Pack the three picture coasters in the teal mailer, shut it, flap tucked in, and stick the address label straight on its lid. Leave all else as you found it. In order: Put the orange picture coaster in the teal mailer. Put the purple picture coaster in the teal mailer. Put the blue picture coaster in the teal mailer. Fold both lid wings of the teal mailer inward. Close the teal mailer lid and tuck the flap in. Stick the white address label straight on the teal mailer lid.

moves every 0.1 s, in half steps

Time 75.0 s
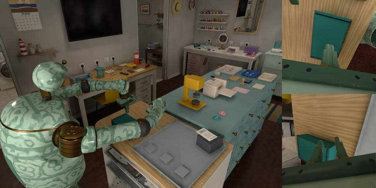C526 R518683518475582552580548464030e502632424 L476667518505600505428507431000e404623533

R544480476494488465500 L514446512486500515500
R542480476494486465500 L507468507
R546478475494488465500 L502488502498498502500
R546480475494488465500e511470484
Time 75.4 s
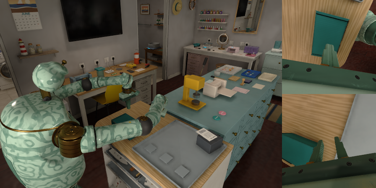C526 R528679513493588547593523470030e504627421 L478661519500600500428499430000e408617529

R546478475494488465500
R546480475494488467500
R548482475494488465500
R548484475494488465500
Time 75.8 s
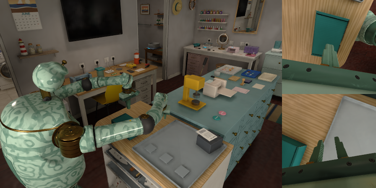C526 R537675508510590543598500478030e506622417 L478661519500600500428500430000e408617529

R548484475494488465500
R548486473494488465500
R548488473494488465500
R550490475494488465500
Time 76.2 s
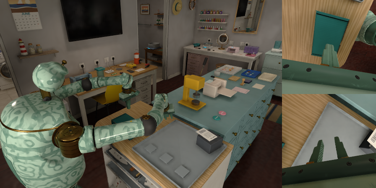C526 R549672502532586540595469489030e508620412 L478661519500600500428500430000e408617529

R550490475494488467500
R550490475494488467500e506492479
R552492472494488465500
R550494473494488465500
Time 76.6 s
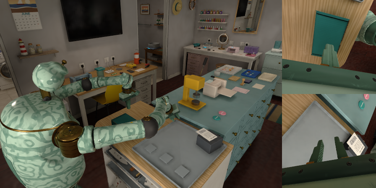C526 R561671496550577540584446500030e510619407 L478661519500600500428500430000e408617529

R552498472494488465500
R552500474494488465500
R552500472494488465500
R552498472496488464500
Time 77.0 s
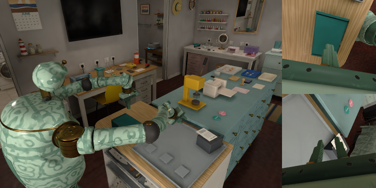C526 R573671490565563542566426510030e511621402 L478661519500600500428500430000e408617529

R552500472496488464500
R550500473494488465500
R550498473494488465500
R545500478496490468500
